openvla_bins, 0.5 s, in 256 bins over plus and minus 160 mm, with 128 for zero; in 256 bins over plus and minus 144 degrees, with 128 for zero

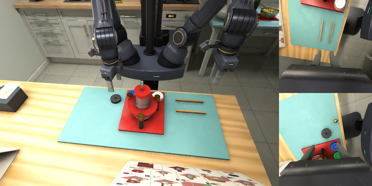R -113 -45 717, 4 68 73, 31 -70 64, 73. L 307 -64 626, 3 68 73, 3 -73 68, 28. Base. Camera 1495, -3 -68 -73

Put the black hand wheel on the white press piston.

119 164 178 128 120 119 169 128 128 128 128 128 128 64 128 128 128
